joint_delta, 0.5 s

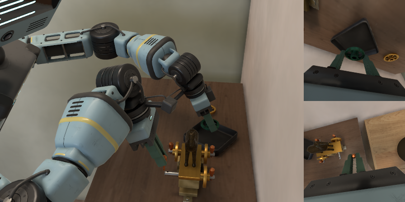R joints 127 45 -69 107 77 -103 -113, 560 -240 191, 42 -7 -91, -16 -99 0, 11. L joints 129 8 -99 55 -99 73 -126, 728 76 73, 42 4 -91, -9 100 0, 56. Torso joints 345. Base. Camera 523 -938 761, 2 86 -51, 100 -3 0

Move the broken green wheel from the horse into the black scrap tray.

R500500500500500500500496 L473505490505482468513491 B500500500
